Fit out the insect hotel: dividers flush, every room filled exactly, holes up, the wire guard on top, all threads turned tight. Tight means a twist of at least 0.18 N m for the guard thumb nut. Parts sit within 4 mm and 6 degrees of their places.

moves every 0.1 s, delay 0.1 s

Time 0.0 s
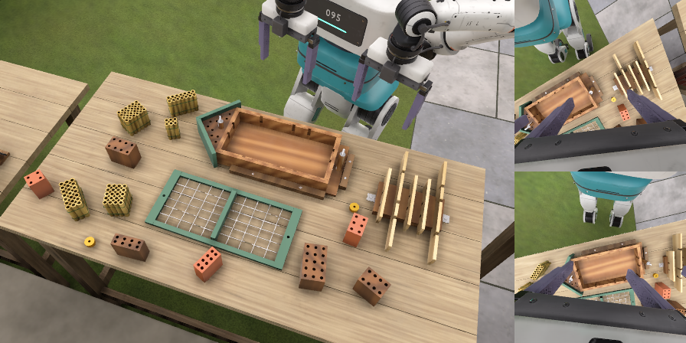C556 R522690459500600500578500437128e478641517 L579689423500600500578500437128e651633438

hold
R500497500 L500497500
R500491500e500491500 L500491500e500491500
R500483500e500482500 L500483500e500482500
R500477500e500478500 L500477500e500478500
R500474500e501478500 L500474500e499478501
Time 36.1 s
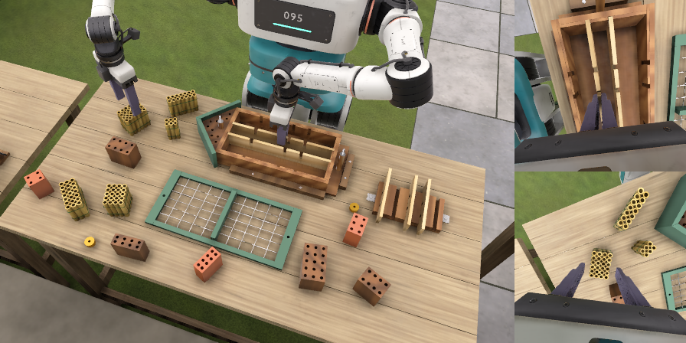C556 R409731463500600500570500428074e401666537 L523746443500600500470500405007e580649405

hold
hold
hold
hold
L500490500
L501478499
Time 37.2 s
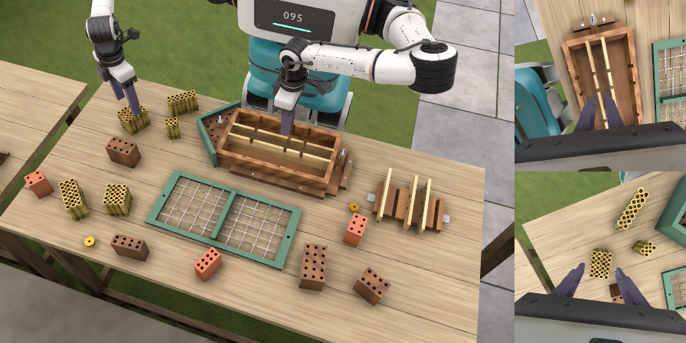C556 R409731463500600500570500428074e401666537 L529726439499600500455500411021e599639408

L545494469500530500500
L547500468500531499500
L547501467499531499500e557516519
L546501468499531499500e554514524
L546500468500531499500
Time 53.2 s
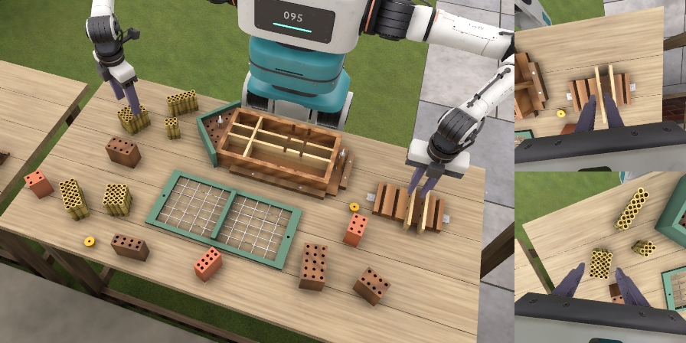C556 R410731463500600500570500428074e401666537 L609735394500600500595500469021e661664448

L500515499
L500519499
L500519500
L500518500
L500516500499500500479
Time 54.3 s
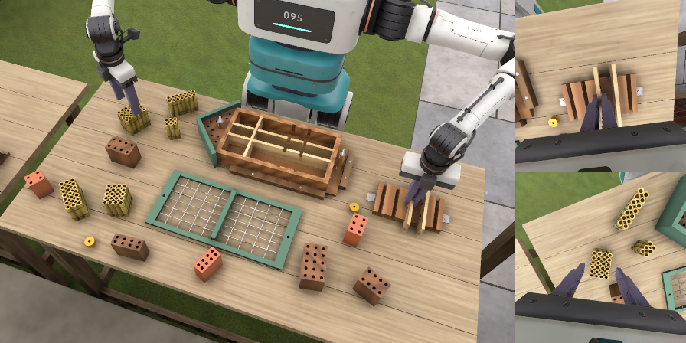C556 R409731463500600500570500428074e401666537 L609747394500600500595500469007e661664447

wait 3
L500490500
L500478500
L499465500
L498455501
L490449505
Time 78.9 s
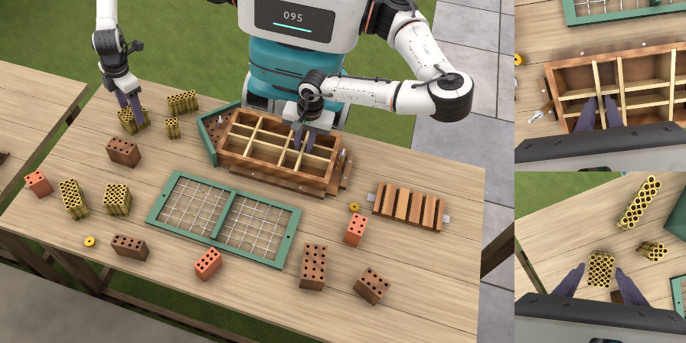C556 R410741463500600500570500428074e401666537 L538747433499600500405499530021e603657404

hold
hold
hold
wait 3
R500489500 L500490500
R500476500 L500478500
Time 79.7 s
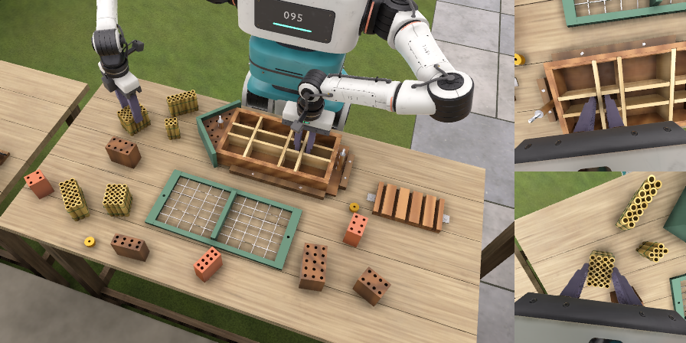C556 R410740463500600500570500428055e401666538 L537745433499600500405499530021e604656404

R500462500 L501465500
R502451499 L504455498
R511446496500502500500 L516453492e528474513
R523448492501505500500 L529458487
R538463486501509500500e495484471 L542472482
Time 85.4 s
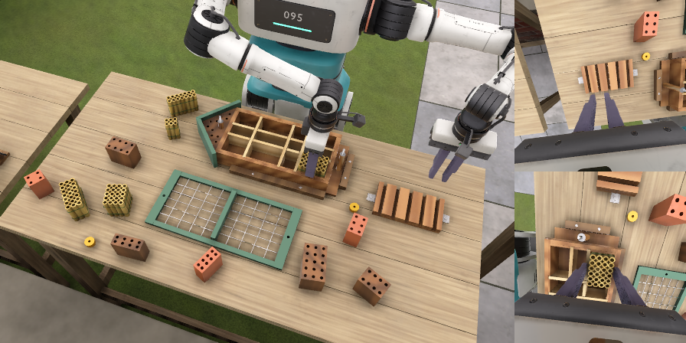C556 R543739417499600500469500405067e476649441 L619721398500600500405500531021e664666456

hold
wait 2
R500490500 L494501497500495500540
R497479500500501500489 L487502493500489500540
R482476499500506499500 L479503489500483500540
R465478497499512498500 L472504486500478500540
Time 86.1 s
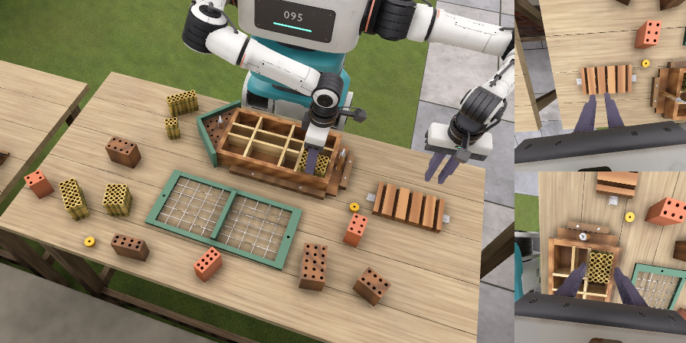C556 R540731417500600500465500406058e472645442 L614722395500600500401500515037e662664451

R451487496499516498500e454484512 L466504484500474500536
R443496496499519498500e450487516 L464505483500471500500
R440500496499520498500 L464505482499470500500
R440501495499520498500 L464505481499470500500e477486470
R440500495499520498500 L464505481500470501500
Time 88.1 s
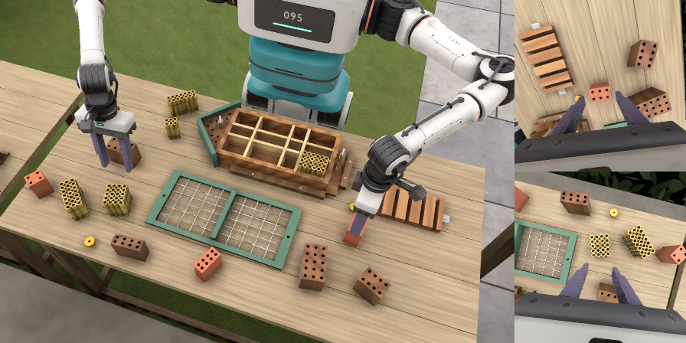C556 R406728405495598481405501531056e405648491 L569731371500600500458500409073e630654414

R438499496497520502500
R438499496498520502500
R439500495498520503500
R440500495498520503500
R443500496498519503500
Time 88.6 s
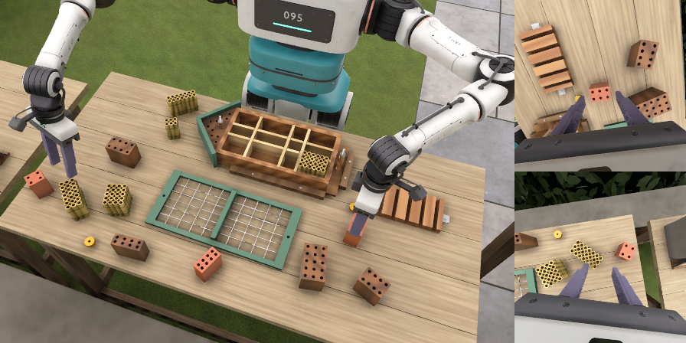C556 R372728403484597481424500565056e406652486 L569731371500600500458500409073e630654414

R450500496498516503500
R465504496498511502500
R480508497499506502500
R491506498
R498502498500501501500
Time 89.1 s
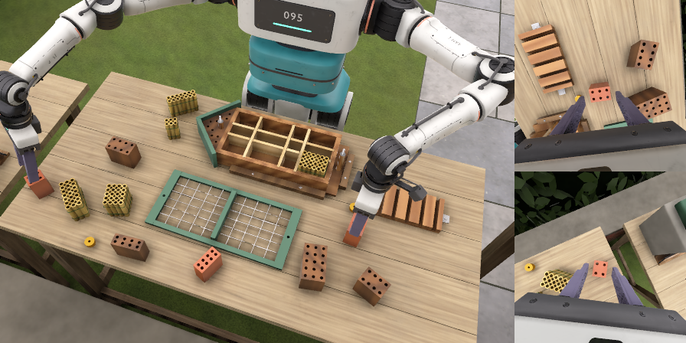C556 R355730402478596483437500578056e410658476 L569731371500600500458500409073e630654414

hold
hold
L500507500
L500513500
L501516500
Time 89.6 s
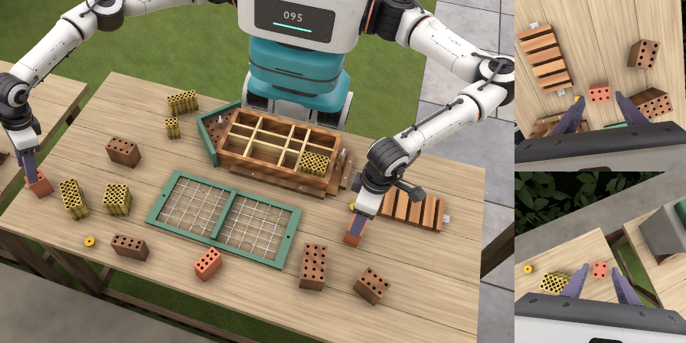C556 R355730401478596483438499578056e411658475 L569734371500600500458500409073e630656414

L501517500
L500516500
L500514500500500500471
L500508500
L500503500
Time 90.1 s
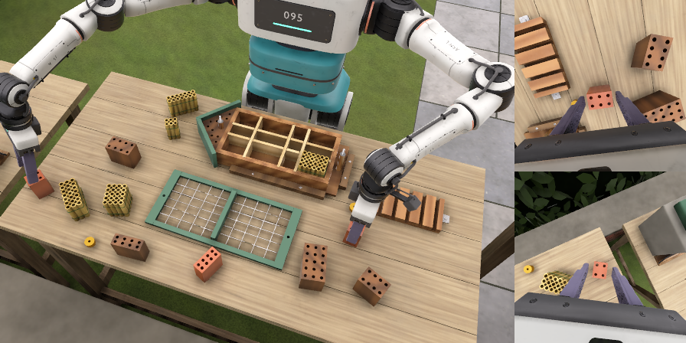C556 R355730401478596483438499578056e411658475 L569741371500600500458500409068e629659413

hold
hold
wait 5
L500488500
L499475501e501488502
L497460503e501482503
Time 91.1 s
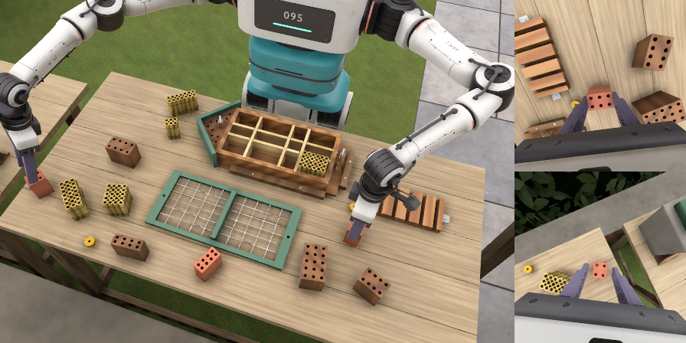C556 R355730401478596483438499578056e411658475 L569738371500600500458500409055e630656414

L493450509e501480504
L482454523500498500500e497482502
L471466537500497500500e492482500
L464481545500497500500
L461493549500497500500
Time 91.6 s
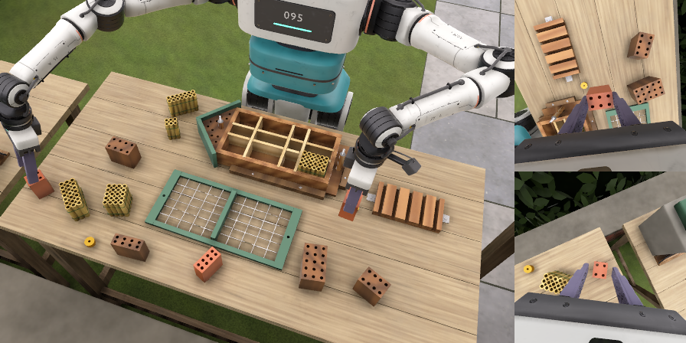C556 R355730401478596483438499578056e411658475 L559716383500600499461499408055e627647414

L460499551501497500500
L460500551501496500500e470490490
L459500551501496501500e465487491
L461501549501497501500e462487493
L468509540501498501500
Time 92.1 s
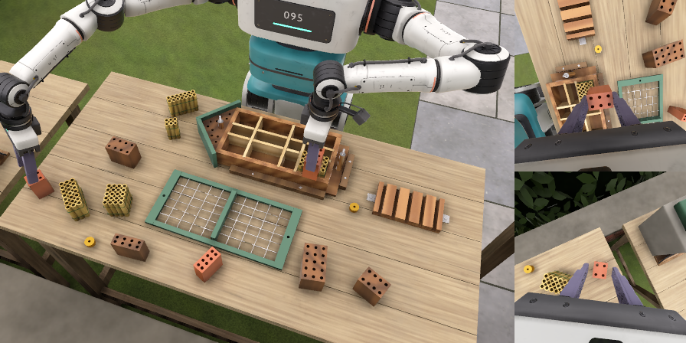C556 R355730401478596483438499578056e411658475 L536716411500600499467499406055e609640409

L477517529500498501500
L487522517
L494522507
L498513501501500500500
L500503500
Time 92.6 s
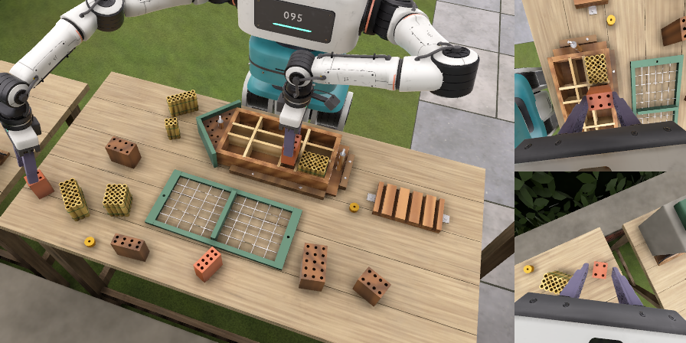C556 R355730401478596483438499578056e411658475 L528726423500600500469500405055e599644406

L500499500
hold
hold
L500501500
L501503500
L501504500
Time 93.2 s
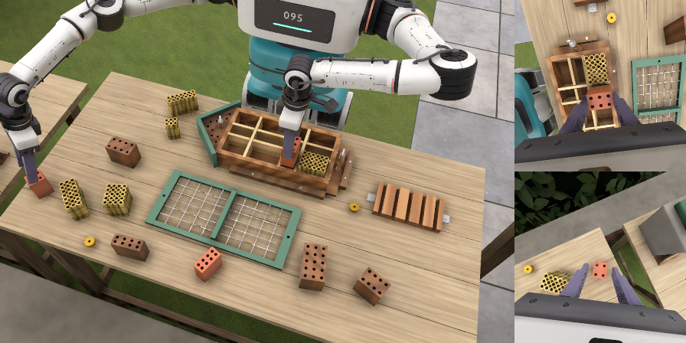C556 R355730401478596483438499578056e411658475 L528726423500600500469500405055e599644406

L500504500
L500505501
L500505501
L500505500
L500505499
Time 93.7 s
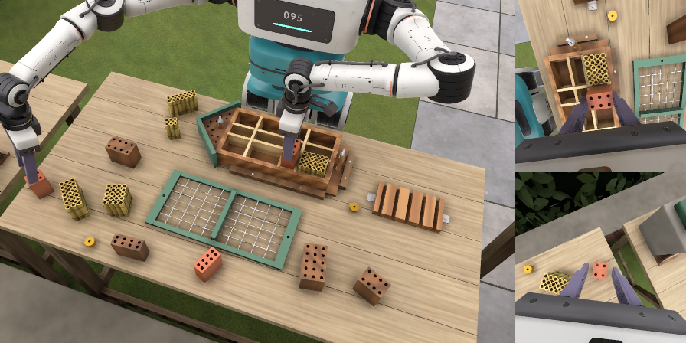C556 R355730401478596483438499578056e411658475 L528729423500600500469500405055e599646406

L500505500
L500505500
L500505500
L500505500
L500505500
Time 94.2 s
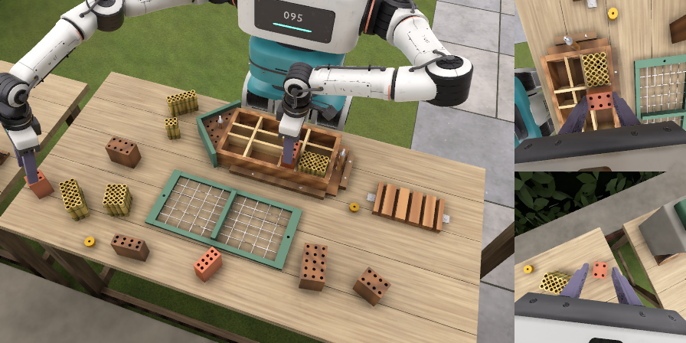C556 R355730401478596483438499578056e411658475 L528733423500600500469500405055e599647405

L500505500
L500504500
L500504500
L500505500e499499500
L500505500
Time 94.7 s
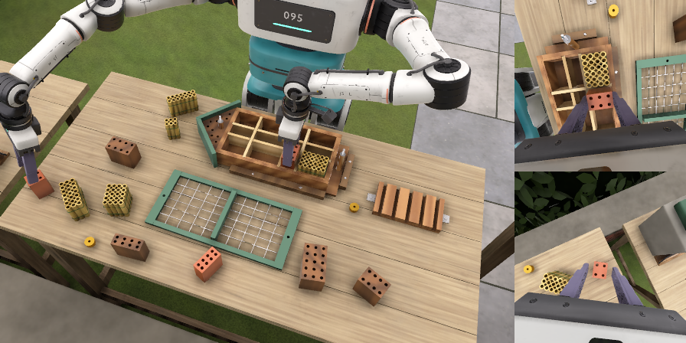C556 R355730401478596483438499578056e411658475 L528736423500600500469500405055e598648405

L500505500
L500505500
L500505500500500500511
L500503500
L500501500
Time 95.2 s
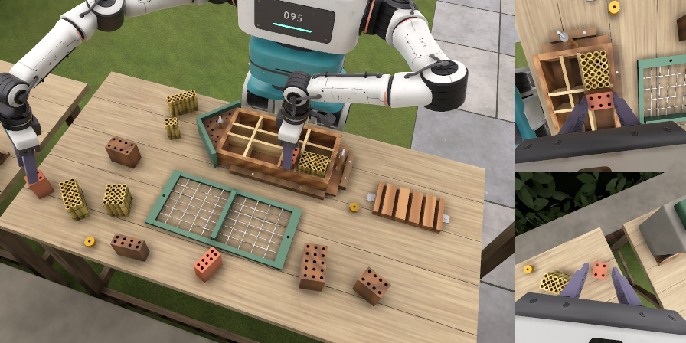C556 R355730401478596483438499578056e411658475 L528739423500600500469500405055e597650405

hold
hold
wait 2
R500507501
R500513502
R500516501
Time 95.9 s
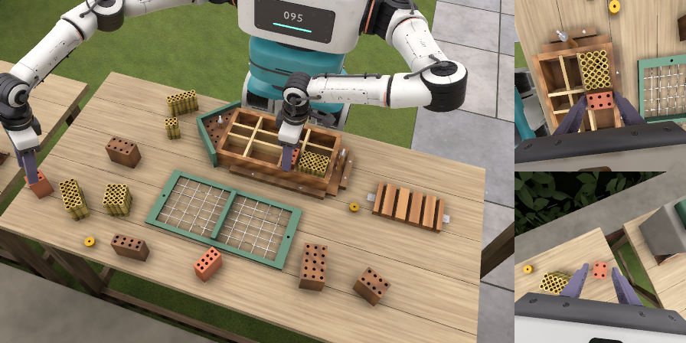C556 R355732402478596483438499578056e410660476 L528739423500600500469500405066e597650405

R501516500
R501516500
R500514500499500500470
R500508500
hold
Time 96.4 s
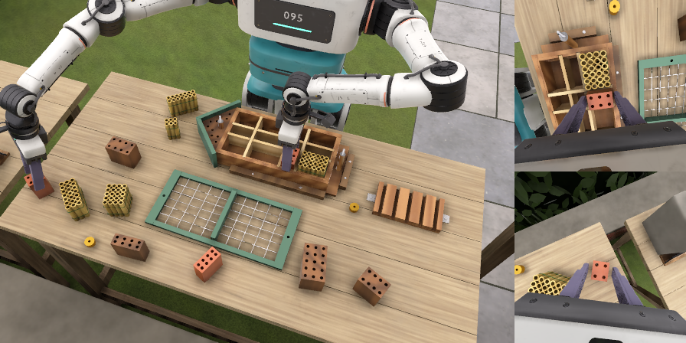C556 R355741402478596483438500578056e410663476 L528739423500600500469500405066e597650405

hold
hold
hold
hold
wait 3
R500489500 L500490500
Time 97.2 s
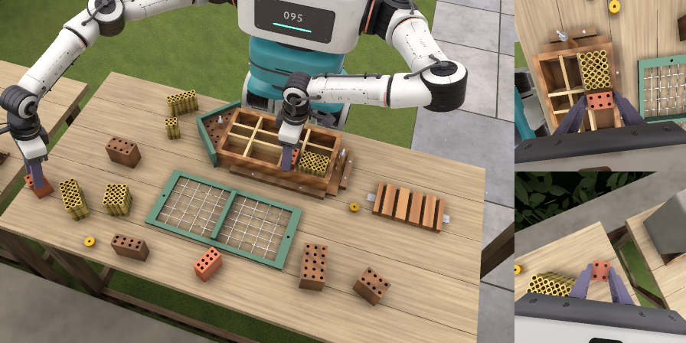C556 R355741402478596483438500578037e410663476 L528739423500600500469500405066e597650405

R500475500 L502477499
R504460501500498500500 L509466497
R510451502500494500500 L517460494
R524456504500486500500 L530467489e537486511
R537466507500479500500 L541478485e547493514
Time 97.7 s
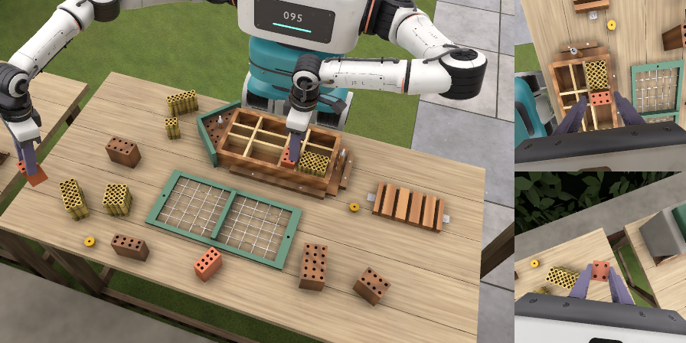C556 R360720403480596480430500571037e407652484 L536722420500600500469500405066e609642409

R547480509500473500500 L549488482e553503518
R554492510500469499500e490494534 L554496480e556511522
R557499511501468499500e492498529 L556500478e554515526
R558500511501467499500e494502524 L557501477e551516530
R558500511500466499500e496502519 L557501478
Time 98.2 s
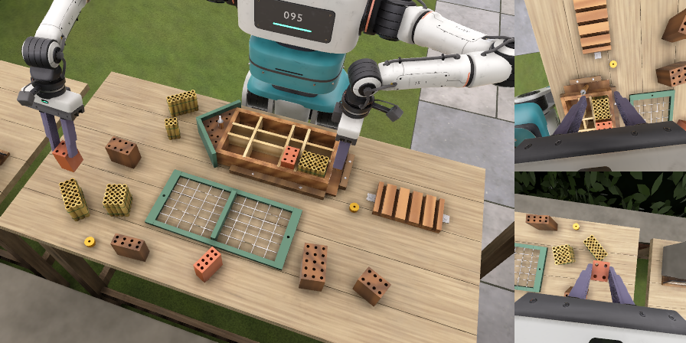C556 R389715409493596472402499521037e401649502 L565718409499600500469500405066e640648423

R558500512500466499500e497503515 L556500478
R559501512501467499500 L553500479
R558501512501467499500 L549501480
R558500512500467499500 L538504485
R558500513500467499500 L523508490
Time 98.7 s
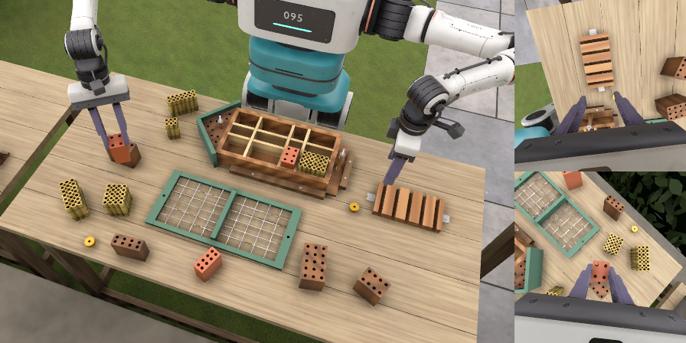C556 R422715416511596474409499458037e400650507 L592719399499600500469500405066e656658439

R557501514501467499500 L511508495
R557501514501467499500e503494488
R557500514500467499500e504493485
R556499514500467500500e505493481
R556500514500467500500e508493474
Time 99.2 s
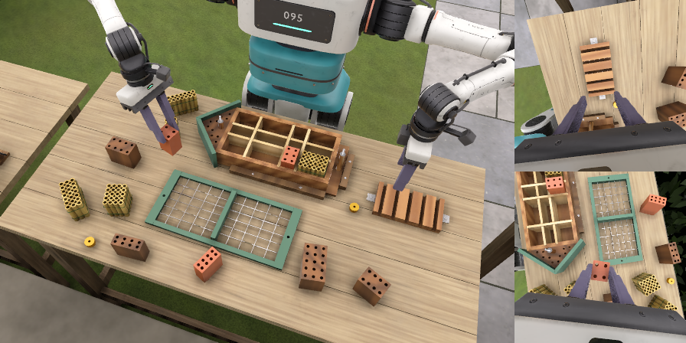C556 R453715424524596486452499412037e402647500 L595721398500600500469500405066e657659440

R556499514500467499500e510492471
R555499514501468499500
R555499514500468499500 L500500500
R555500515500467499500
R554500514500467500500
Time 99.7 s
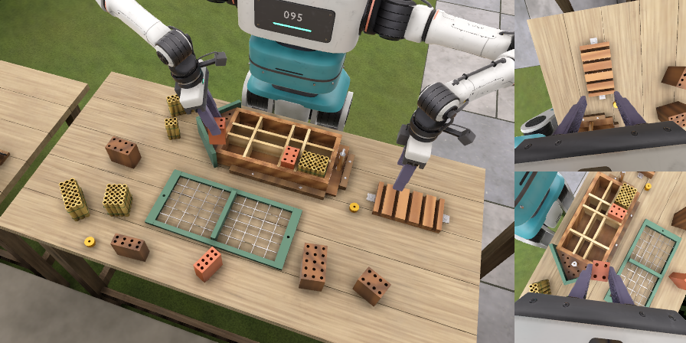C556 R484715433527596504515500401037e411644481 L595721398500600500469500405066e657659440

R553500514500468500500e531493458
R553499514500468499500e535494459
R553499514500468499500e540498459
R553500514500468499500e546500460
R552500514500468499500e549501464
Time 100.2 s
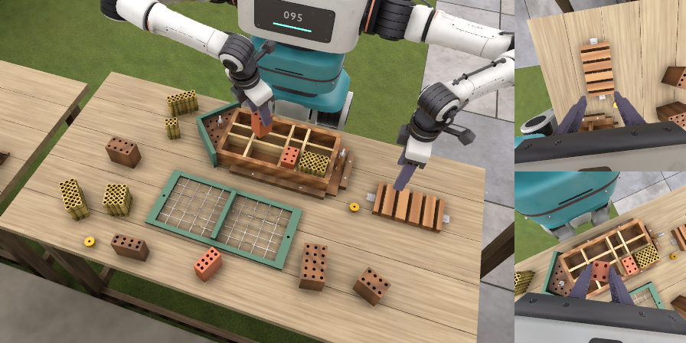C556 R514715441519596520571500429037e433641457 L595721398500600500469500405066e657659440

R551499513500468499500
R544506511500473499500
R534515509500479500500
R520521505500487500500
R508522502500495499500
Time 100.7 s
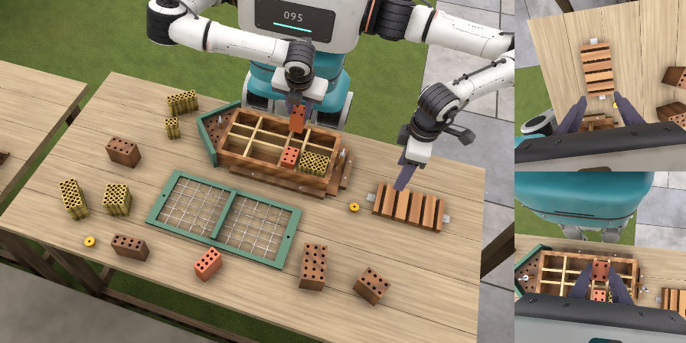C556 R535721447508596527595501469037e457646444 L595721397500600500469500405066e657659440

R502515500
R500506500
hold
hold
hold
R499500500
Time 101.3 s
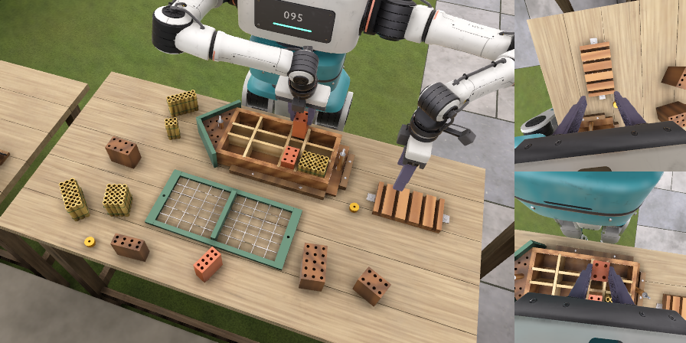C556 R536725447509596527595500469037e457648444 L595721398500600500469500405066e657659440

R499502499
R500504499
R500505500
R500505500499500500500
R500505500
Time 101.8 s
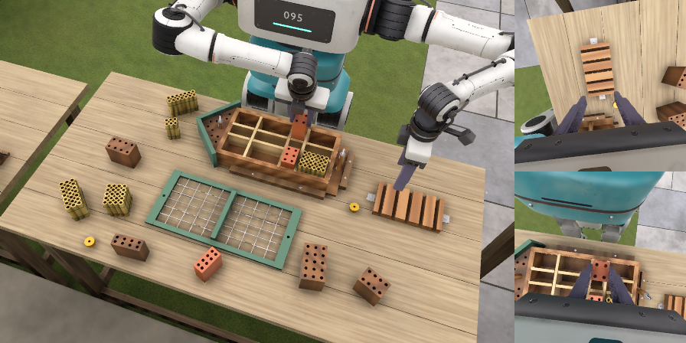C556 R535728447509596526595500469037e457650443 L595721398500600500469500405066e657659440

R500505500
R500505500
R500505500
R500505500
R500505500
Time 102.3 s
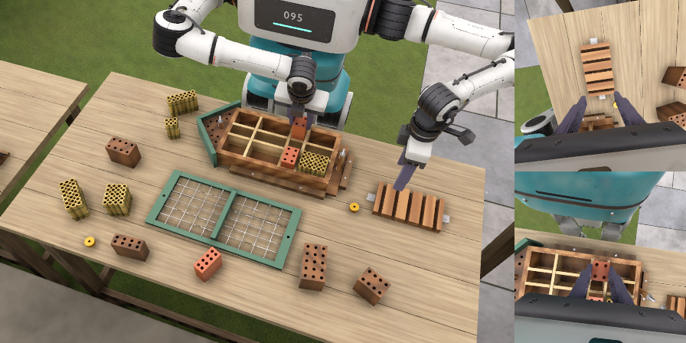C556 R535731447509596526595500469037e457651443 L595721398500600500469500405066e657659440

R500505500
R500505500e501499500
R500505500
R500505500
R500505500
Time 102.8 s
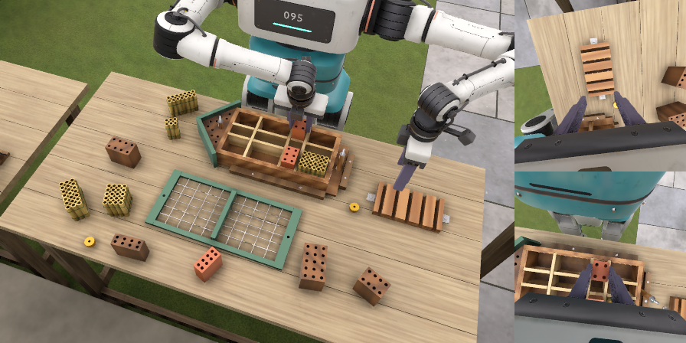C556 R535734447509596526595500469037e458652443 L595721398500600500469500405066e657659440

R500505500
R500505500
R500505500
R500505500
R500505500500500500512
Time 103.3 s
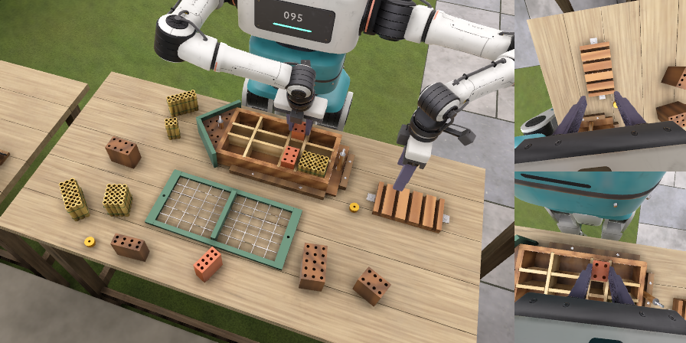C556 R535737447509596526595500469037e458654442 L595721398500600500469500405066e657659440

R500503500
R500502500
hold
hold
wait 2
R499489500 L490501496500497501481
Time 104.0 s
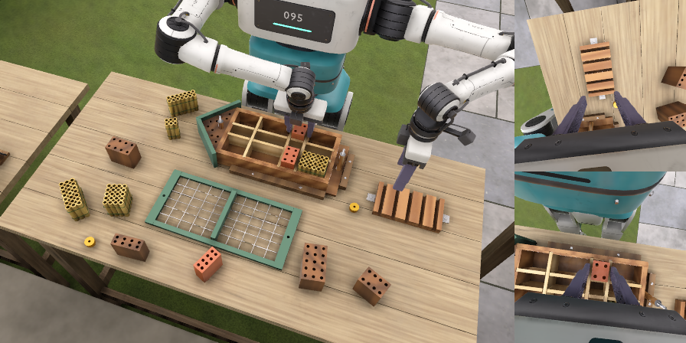C556 R535738447509596526595500469049e458654442 L595721398500600500469500405066e657659440

R497478499500502500500 L478501491500494502500
R490473495499511501500 L465501486501491503500
R482473491499519501533 L454502482501487504500e473486469
R476483487499526500500 L446503479501485505500e467485467
R472495485499530501500 L443503477500484506500e463489468
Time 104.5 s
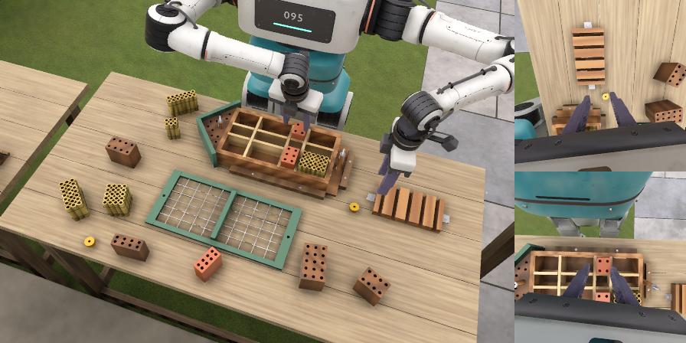C556 R530726444513597522586500450049e447646448 L578722390495600501486500401047e644653425

R470500485499531502500 L442503477500484506500e462492471
R470500485499532502500 L442503476499484506500
R470500485499532502500e473489521 L441503476499484506500
R469500485499531502500e477489521 L441503476499484507500
R469500484499531502500e480490520 L442502476498483507500
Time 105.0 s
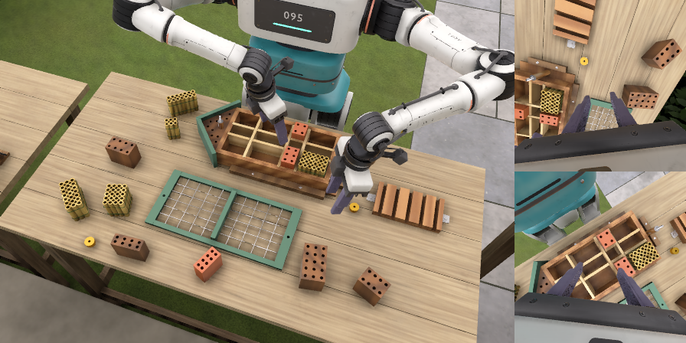C556 R513726435521597509541500409082e431641459 L545724377485599498517500401047e620650410

R469500485500532502500 L443503475497483506500
R468500485500532502500 L442503474497484506500
R468501485500531503500 L442503474497484506500e450503491
R469500485500532503500 L443502474497484506500e449502495
R468500485500532502500 L443502474496484505500
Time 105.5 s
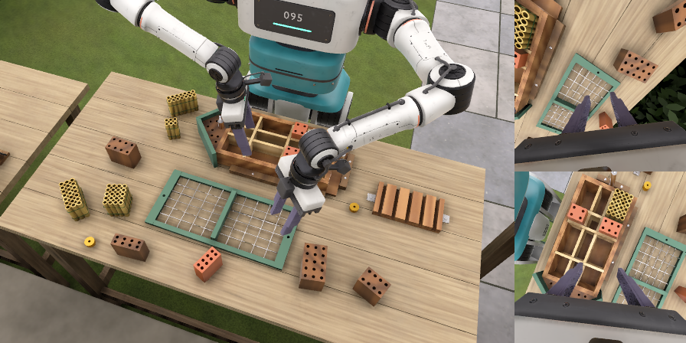C556 R496726426518598497481500402082e423637468 L513726363477596488546500411047e593652404

R468500486501531502500 L443502474496483505500
R468500486501531502500e495493511 L444502474496483505500
R469500486501531502500e497493509 L450502475495485505500
R470500487501530502500e498495507 L456502478495487504500
R469500487502530502500e498496506 L469505484496491502500
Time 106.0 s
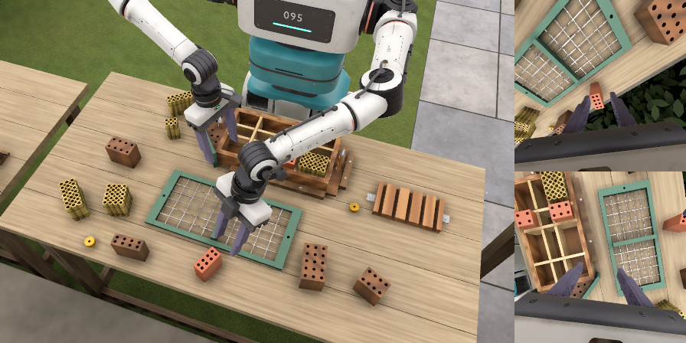C556 R478726418511599489428500431082e419634474 L483727349474593475571501429047e559659410

R468500487502531501500e499497504 L481509490497494501500
R469500487502531501500 L491507493498497501500
R469500487502531501500
R468500487502531501500e495508501
R468500488502531501500e495509500
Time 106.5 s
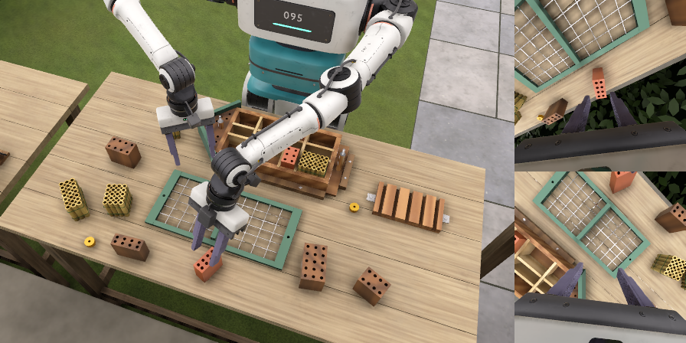C556 R460726411502599490401501484082e418635476 L475730346475592470576500435047e550663414

R468500487502532501500 L500500499
R468500487501532500500e498508497
R469500487501531500500e496511498
R468500488502531500500
R469500488502532499500
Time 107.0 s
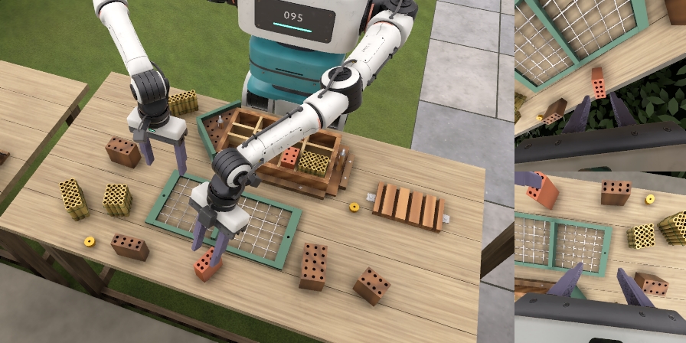C556 R442726403497600494410500544082e417639474 L475730346475592470576500435047e550663414

R470501488501532499500
R469500487501531499500e500512494
R469500487501531499500
R469501487501531499500
R470500487501531499500
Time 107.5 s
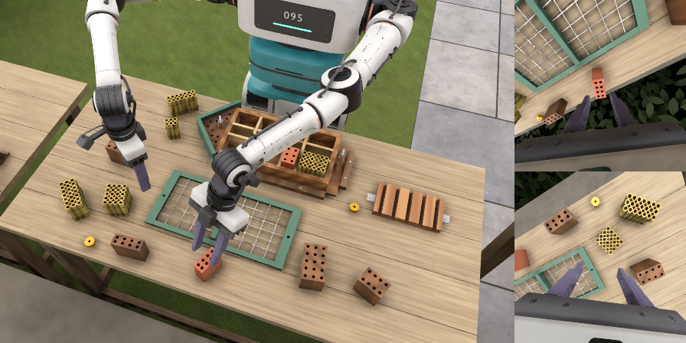C556 R425726396498600499453500588082e418644470 L475730346475592470576500435047e550663414

R472500488500530499500
R475502489500527499500
R482508492500518499500
R490515495500509500500
R496513498499504501500
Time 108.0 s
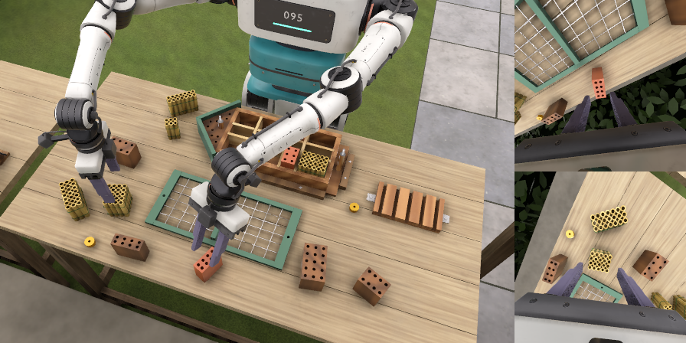C556 R412729391501600500498500600082e421650464 L475730345475592470576500435047e550663414

hold
R500500500500500500500
hold
hold
L500507500
